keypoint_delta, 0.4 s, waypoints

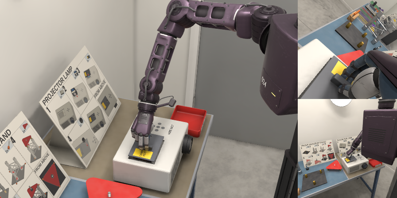R 8 988 1160, 0 100 0, -28 0 -96, 5, tips 13 31 104, 20 49 105, 5 49 105, -8 34 49, -18 34 44. Base. Camera 1926, 1 57 82, 100 -2 0

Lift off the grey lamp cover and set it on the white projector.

R512496516498501493501501503t507540471i495476487m498479487r500501499l500500500
